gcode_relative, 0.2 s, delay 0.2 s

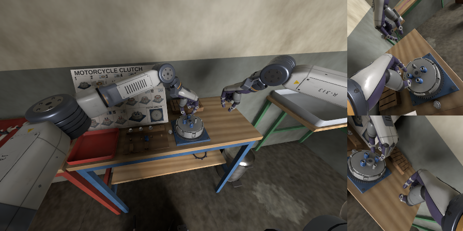R 525 -332 978, 0 0 -100, 94 34 0, 10, tips 15 29 124, 15 64 125, 6 44 74, -10 40 66, -21 39 60. L 558 -163 942, 0 -2 -100, -4 100 -2, 14, tips 15 -26 124, 15 -67 126, 7 -43 74, -10 -40 66, -21 -39 60. Base. Camera 133 -16 1307, 74 -13 -65, -18 -98 0

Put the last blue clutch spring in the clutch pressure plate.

T1 G91 G1 X0.0 Y0.0 Z0.0 A0.0 B0.0 C0.0 S9.3
T2 G91 G1 X-13.0 Y48.7 Z0.5 A0.4 B-0.3 C-0.7 S15.2
